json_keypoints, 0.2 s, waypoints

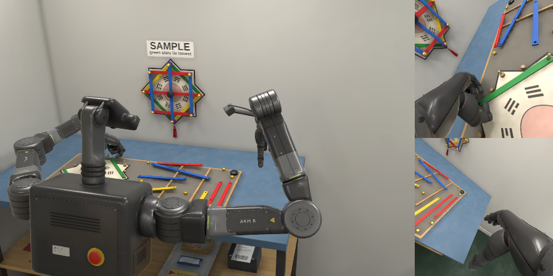R 365 -413 277, 0 0 -100, 100 0 0, 96, tips 15 -12 123, 21 106 124, 4 106 125, -13 107 122, -28 104 102. L 706 298 22, 0 0 -100, -67 74 0, 13, tips 17 -26 106, 17 -66 108, 6 -43 75, -10 -40 66, -22 -39 59. Base. Camera -836 -599 853, 88 27 -39, 28 -96 -3
{"right": {"points": [365.5, -412.8, 397.1, 307.3, -412.6, 277.2, 423.3, -412.6, 277.0], "thumb": [15.0, -12.0, 123.1], "index": [21.1, 105.6, 124.2], "middle": [4.0, 106.2, 125.3], "ring": [-12.5, 106.7, 121.6], "little": [-28.1, 104.4, 102.2]}, "left": {"points": [706.4, 298.0, 142.5, 695.1, 310.4, 22.5, 717.5, 285.7, 22.4], "thumb": [17.3, -26.5, 106.3], "index": [17.3, -66.2, 107.7], "middle": [6.0, -43.4, 74.6], "ring": [-10.2, -40.2, 65.8], "little": [-21.7, -38.7, 59.3]}, "base": [0.0, 0.0, 0.000]}

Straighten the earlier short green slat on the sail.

{"right": {"points": [365.3, -412.7, 397.1, 307.3, -412.5, 277.2, 423.3, -412.5, 277.1]}, "left": {"points": [706.5, 298.0, 142.7, 695.5, 310.1, 22.7, 717.3, 286.0, 22.7], "thumb": [17.3, -27.7, 106.3], "index": [17.5, -66.3, 107.5], "middle": [5.9, -44.3, 74.5], "ring": [-10.3, -40.2, 65.8], "little": [-21.4, -38.7, 59.4]}, "base": [-0.1, -0.1, 0.000]}
